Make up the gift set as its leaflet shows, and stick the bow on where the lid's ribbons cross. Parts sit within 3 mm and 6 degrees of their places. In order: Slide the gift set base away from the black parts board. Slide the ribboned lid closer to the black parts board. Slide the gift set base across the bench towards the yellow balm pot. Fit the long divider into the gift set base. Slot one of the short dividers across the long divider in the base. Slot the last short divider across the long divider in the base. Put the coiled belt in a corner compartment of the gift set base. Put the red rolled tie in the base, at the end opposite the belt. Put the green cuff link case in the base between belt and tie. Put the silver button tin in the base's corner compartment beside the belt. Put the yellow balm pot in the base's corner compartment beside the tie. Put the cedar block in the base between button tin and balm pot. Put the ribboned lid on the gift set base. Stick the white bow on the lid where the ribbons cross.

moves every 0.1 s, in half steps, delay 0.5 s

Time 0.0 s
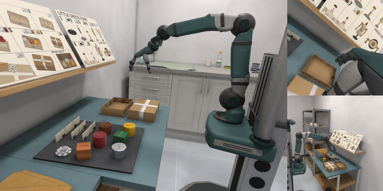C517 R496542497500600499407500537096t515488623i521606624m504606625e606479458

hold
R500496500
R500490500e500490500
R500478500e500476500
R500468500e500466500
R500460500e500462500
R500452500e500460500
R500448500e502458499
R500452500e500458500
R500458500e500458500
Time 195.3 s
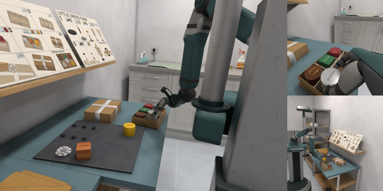C517 R518593468436576510516500599032t515514624i515579626m506545565e554467425

Rt500503500i500497500
Rt500499500i500499500
Rt500498500i500502500
Rt500497500i500503500
R500500500t500497500i500502500
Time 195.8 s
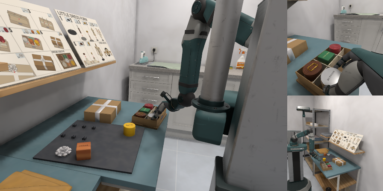C517 R518597468436576510516500599032t515515624i515579626m506545565e553471427

hold
Rt500497500
Rt500496500
hold
Rt500495500
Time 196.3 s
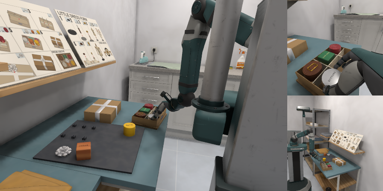C517 R518597468436576510516500599034t515514624i515582626m506545565e553471427

hold
Rt500493500i500502500
Rt500493500
Rt500493500i500501500
Rt500494500
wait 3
R501498494
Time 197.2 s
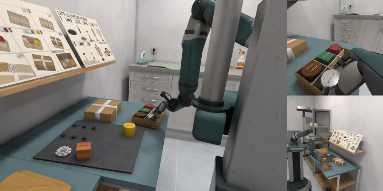C517 R518597468436576510516500599039t515510624i515584626m506545565e553471427

R502498490500498500500t499497500
Rt499501500m500499502
Rt500504501m500499505
Rm500500506
Rm500500506
R500500500500500500500m500500504
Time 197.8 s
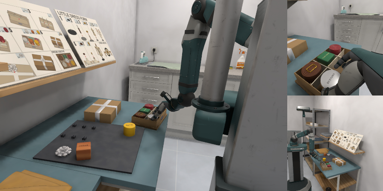C517 R518597467436576510516500599042t515507624i515584626m506545565e553471427

hold
Rt500504500i500496500m500500501
Rt500509500m500500501
R502500499t500503500i500496500
Rt500498500i500495500
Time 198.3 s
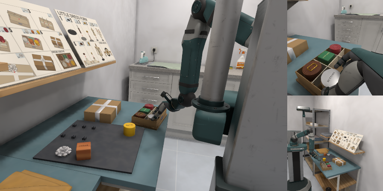C517 R518597467436576510516500599039t515509625i515584626m506544571e553471427

Rt500500499i500498499
Rt501506499i501493499m500500498
R500500500t501512499i501490499m500500497
Ri501490499m500500497
Rt500512499i501490499m500500497
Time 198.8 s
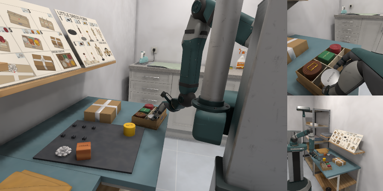C517 R518597466436576510516500599034t515512625i515580626m506544574e553471427

Rt500512499i501489499m500500497
Rm500500497
Ri501489498m500500497
hold
Rt500511499i501491498m500500497
R500498500m500500497
Ri501490499m500500497
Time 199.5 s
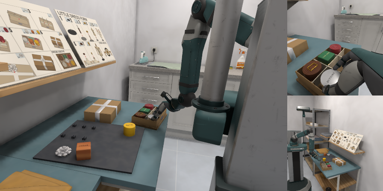C517 R518597467436576510516500599031t516514624i515576626m506544569e553471427

R497498500500498500500m500501498
R495500497t500507499i500494499
R495504497499498498500m500501500
R499506498t499500500i500498500
Rt499499500i499500500m500500502
Rt499498500m500499503
R499506498t498497500i499502500m500499504
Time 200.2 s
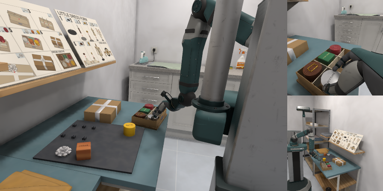C517 R518596467436576510515500599023t516519624i516571625m506544564e553470427

Rm500499504
R500500500500500500500t499496500m500500503
Rm500500503
Rt499500500
Rm500500502
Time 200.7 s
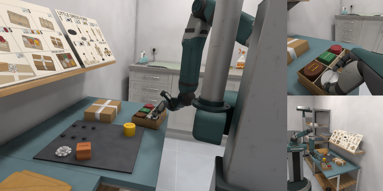C517 R518596466436577510515500599022t517520624i516572625m506544566e553470427

hold
Ri500502500
Rt499498501i500504501m500500501
Rt499495501i500508501m500500502
Rt499493500i499509500m500500503
Rt500494500
Rt500496500i500503500
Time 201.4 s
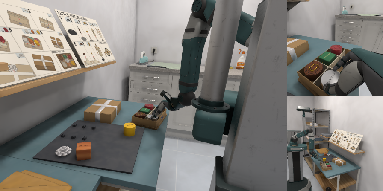C517 R517596466436576510515500599025t516518624i515573625m506544571e553470426

hold
hold
Rt500501500
Rt500501500
hold
hold
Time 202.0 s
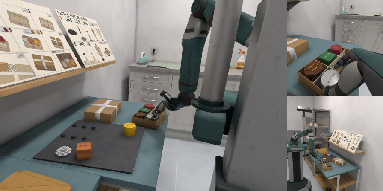C517 R517596466436577510515500599037t515511624i515583625m506544574e553470426

R492488491500498500500
R479478478500494500500
R459474461500488500500
R444478445500482500500
R431484433500478500500
R424492428500476500500
R424496428500476500500
R427498431500478500500
R440498441500482500500
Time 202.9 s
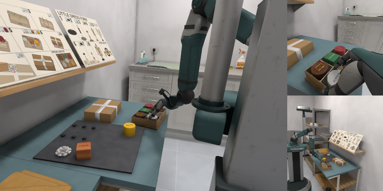C517 R513592462436576507510500599037t515511625i515583626m506544574e551466423

R457500458500486500500
R475500476
hold
hold
hold
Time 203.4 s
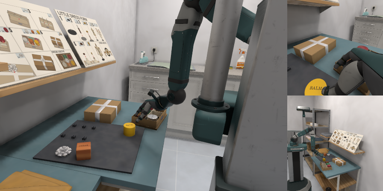C517 R495590444436577493489500599037t515511625i515583626m506544574e541464412

R500510497t500494500i500505500
R500520497
R500526500
R500526500498502501500
R500524500
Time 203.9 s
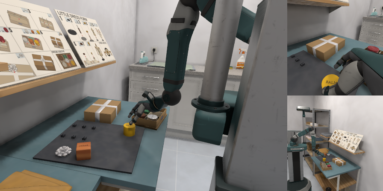C517 R489590438437577489483500599037t515511625i515583626m506544574e538464409

R500522500500500500500
R500514500
hold
hold
R503500500
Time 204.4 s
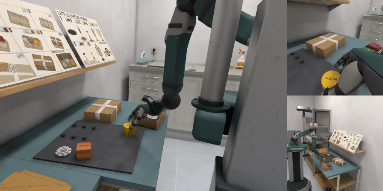C517 R489595438436576489483500599045t515505625i515588626m506544574e536469411

Rt500505500i500495500
Rt500502500i500499500
R500500500t500506500i500495500m500500498
Rm500500499
Rm500500501
Rt500503500i500496500m500500501
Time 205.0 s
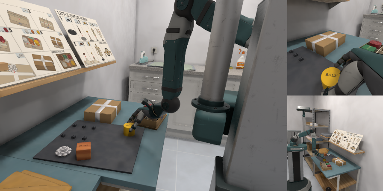C517 R489598438436576489483500599045t515505625i515588626m506544574e534472412

Rt500503500i500496500
Rt500503500
Rt500501500
Rt500505499i500494499m500500498
Rt501509499i501490499m500500497
Rm500500497
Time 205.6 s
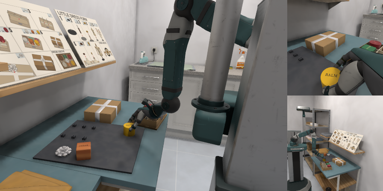C517 R489598438436576489483500599035t515512625i515581626m506544574e534472412

Rt501512499i501489499m500500497
Rm500500497
Rt501511499m500500497
Rt501510499i501490499m500500497
Rt501509499i501491499m500500497
R500496500t500508499i500492499m500500497
R504476505500502500500m500500497
R509452514500504500500
R523440530500508500500i501493499m500501498
R537442550500514500500t500507500
R551456570500520500500m500501500
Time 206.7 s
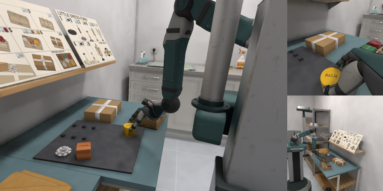C517 R489598438436576489483500599033t515514624i515579625m506544567e534472412

R558472585500522500500t501508500
R563486591500524500500t501509499
R564494592500524500500
R567498593500522500500
R569500591502522499500i501492499m500500499
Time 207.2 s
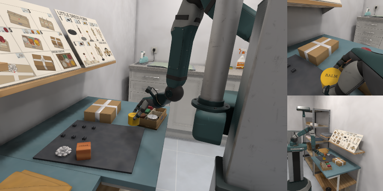C517 R494586446436576494491500600033t515513624i515579625m506545563e542462411

R569500591500522500500
R567500593500522500500
R566498591502520499500
R563498585502518499500
R552500569500514500500
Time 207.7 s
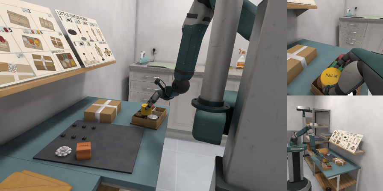C517 R510583470436576507512501599033t515514624i515579625m506545564e554459419

R538500549500510500500i501491499
R522498526
hold
hold
hold
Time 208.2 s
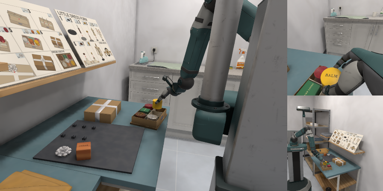C517 R526583494438576519530501595033t515514624i515579625m506545563e564462427

R503518500501502502500
R503536500
R500544500
R500542500
R502540499
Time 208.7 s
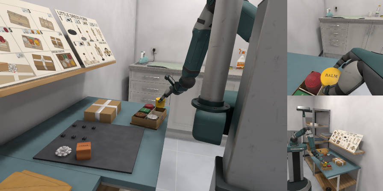C517 R530583498439577521533501594033t515514624i515579625m506545563e567463429

R502536499
R502522499
R500506500
hold
hold
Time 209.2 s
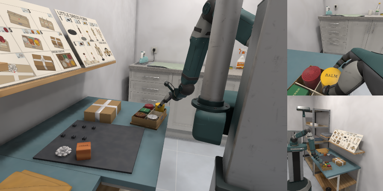C517 R530593499439576521534500594033t515514624i515579625m506545563e565470433

hold
R497500500
hold
hold
Rt502509499
hold
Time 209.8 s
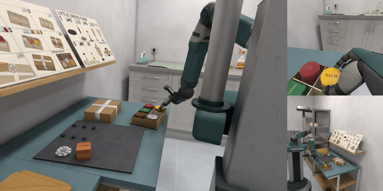C517 R530597498439576521534500594033t515514624i515579625m506545563e565475435

Rt501507500i500494500
Rt500502500i500498500
Rt499499500i500501500
Rt499497500i500503500
hold
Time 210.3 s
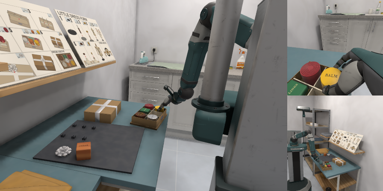C517 R530597498439576521533501594033t515514624i515579625m506545563e564475435

hold
Rt500499500m500499504
Rm500500506
Rm500500506
Rm500500506
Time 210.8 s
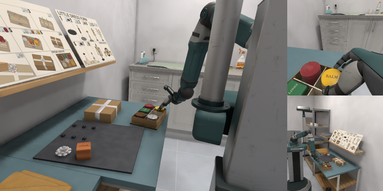C517 R530597498439576521533501594036t515512624i515581625m506545563e564475435

Rm500499505
R500498500499500498500m500499504
R496488498497492490500
R492478496493484480500
R488478495494478474500
R488484495494476474500
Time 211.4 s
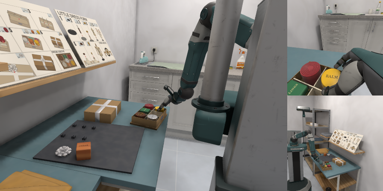C517 R530597498439576521533501594038t515510624i515582625m506545570e564475435

R488490495494476474500
R488492495497474474500
R488494495497472474500
R488494495498472476500
R488494495499472477500
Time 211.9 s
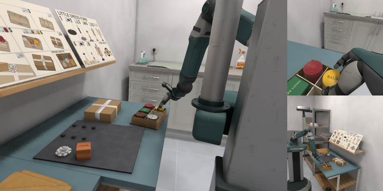C517 R528594497447584513524500597037t515510624i515582625m506544574e565470432

R488496495502472477500
R488496495503472479500
R488496495503472479500
R489498493505470481500
R489498493505470481500
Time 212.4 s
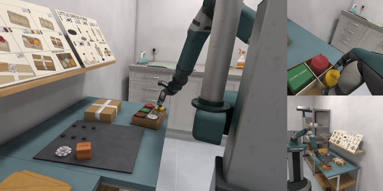C517 R526592496467594500500500600037t515510624i515582625m506544574e564466429

R488498492506470482500
R488498492509470482500
R488498492509470482500
R488498492509470482500
R487498490510470484500
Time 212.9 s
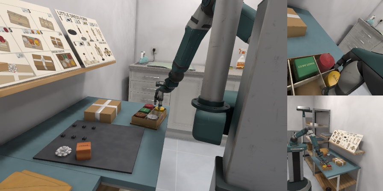C517 R524592494487599496474500596037t515510624i515582625m506544574e562465428

R487500487511470485500
R486500486511470485500
R486500486513472487500
R489500491508482491500
hold
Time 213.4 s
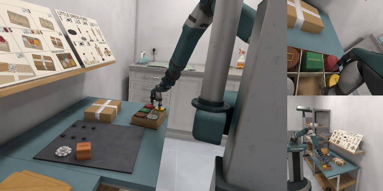C517 R522591492504600502448500585037t515510624i515582625m506544574e560464426

R500500500500500500500
hold
R500502500
R502510499
R502518499
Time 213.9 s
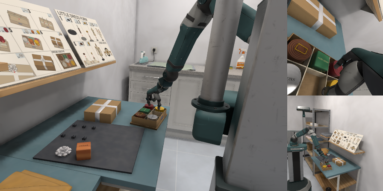C517 R519591490515598515429500570037t515510624i515582625m506544574e557464425

R500520500
R500520500
R502516499
R500508500
R499502498
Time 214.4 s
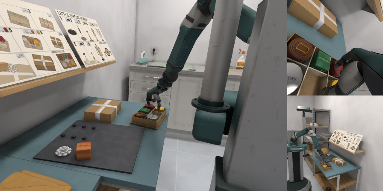C517 R519593489515598515429500570037t515510624i515582625m506544574e557464425

R498500494
R499500496
hold
hold
R496486495505492496500
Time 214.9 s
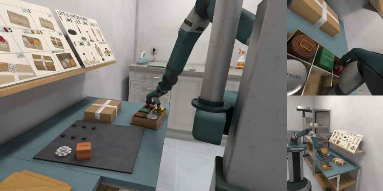C517 R519596490515598515429500570037t515510624i515582625m506544574e556467427

R491472489508484494500
R483470483511478491500
R479478478512474490500
R476486478515474490500
R475490476515474490500
R477492475515474490500
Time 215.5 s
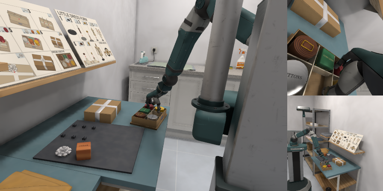C517 R518596489515598516427500569037t515510624i515582625m506544574e556467426

R475494474516474492500
R474498472518474493500
R471498472518476493500
R470500470516478494500
R473500473513480497500
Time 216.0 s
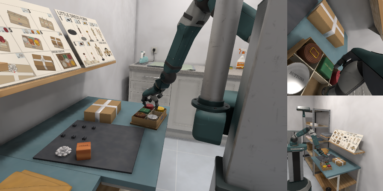C517 R513590484518593532414500550037t515510624i515582625m506544574e554462421

R482500481
R494500492502496499500
hold
hold
B500500501
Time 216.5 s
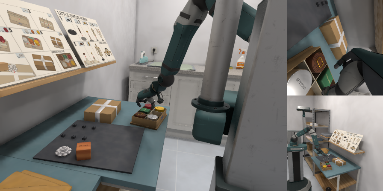C517 R506589478515585550404500529037t515510624i515582625m506544574e550462418

B497500507
B493500520
R497498497 B488500535
B483499549
B479499560
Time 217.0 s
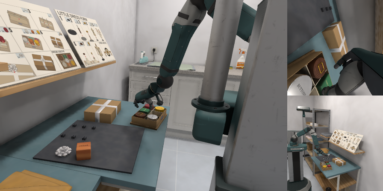C517 R504589475513584553403500524037t515510624i515582625m506544574e548462417

B477499568
R499500498 B475498573
B474498575
B474498573
R503498500 B476498568
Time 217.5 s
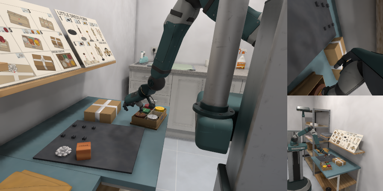C517 R488589459507584554401500513037t515510624i515582625m506544574e540462408

B478499562
B482499551
B486499540
R501500502 B491499527
B496500512
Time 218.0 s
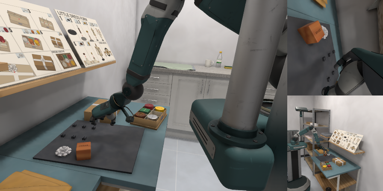C517 R458589415492584554401500486037t515510624i515582625m506544574e523462381

R500500503
hold
R500500500
hold
hold
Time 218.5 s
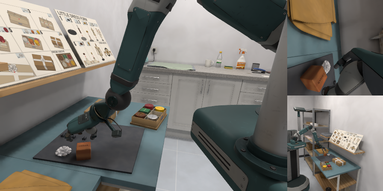C517 R448589388484584552404500471037t515510624i515583625m506544574e516462361

hold
R504508507500502500500t500497500i500503500
R506518513
R506528513500502500500
R504534507
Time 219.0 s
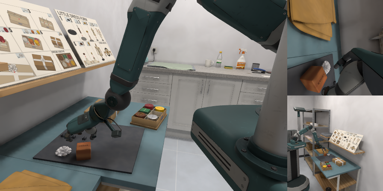C517 R448589388484584552404500471037t515510624i515582625m506544574e516462360

R501532502
R501526502
R501516502
hold
hold
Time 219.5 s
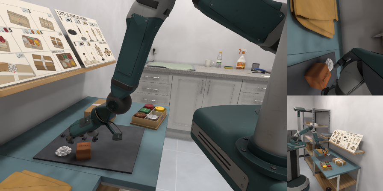C517 R449593390485584553404500473041t515508624i515585625m506544574e515464362

hold
Rt500511500i500494500
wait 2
Rt500502500i500495500
Rt500498500i500499500
Rt501502500i501496500
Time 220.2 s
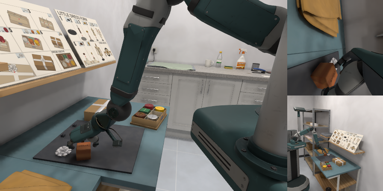C517 R449598391485584553404500473041t515508624i515585625m506544574e512469363

Rt501508499i501493500m500500497
Rt501510499i501490499
R502500499m500500497
Rt501511498i501488498m500500497
Rm500500497
Rm500500497
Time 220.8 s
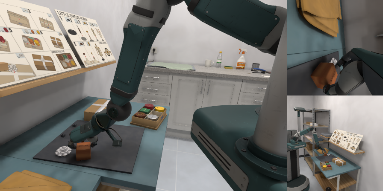C517 R449598391485584553404500473030t515516625i515579625m506544574e512469363

Rm500500497
R500486500
R501464502m500500497
R504444502
R507432505500502500500
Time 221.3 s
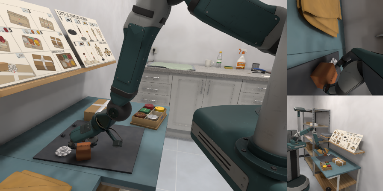C517 R449598390485584553404500473028t515517624i515577625m506544568e512469363

R511438507m500501498
R516454510500504500500
R516474510
hold
hold
